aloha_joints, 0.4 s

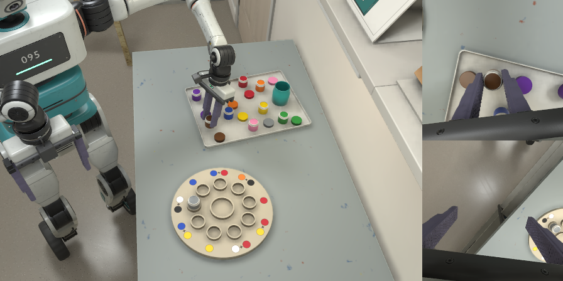R joints 115 25 -94 87 -68 98 -117, 466 -100 313, 0 0 -100, 0 100 0, 128. L joints 100 89 -118 105 -82 70 -78, 354 437 56, 1 -21 -98, -100 0 -1, 34. Torso joints 379. Camera 1108 -157 1123, -49 39 -78, 62 79 1
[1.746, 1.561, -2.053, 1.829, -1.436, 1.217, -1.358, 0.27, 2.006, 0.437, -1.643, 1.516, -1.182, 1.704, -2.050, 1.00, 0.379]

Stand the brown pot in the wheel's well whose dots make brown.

[1.842, 1.378, -2.089, 1.724, -1.368, 1.220, -1.124, 0.22, 2.016, 0.436, -1.647, 1.511, -1.174, 1.705, -2.054, 1.00, 0.376]
